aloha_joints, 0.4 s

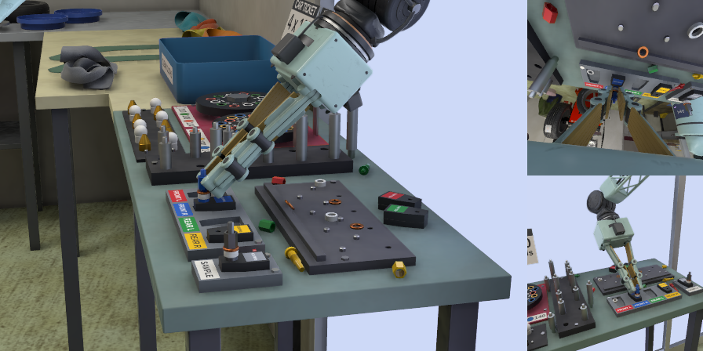R joints 43 57 74 29 87 -149, 711 -412 859, -5 71 -70, -100 -8 0, 14. Torso joints 18. Camera -410 -229 1208, 93 -20 -29, -21 -98 0
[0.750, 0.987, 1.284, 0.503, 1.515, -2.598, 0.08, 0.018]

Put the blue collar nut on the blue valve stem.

[0.750, 0.988, 1.285, 0.503, 1.514, -2.598, 0.15, 0.018]
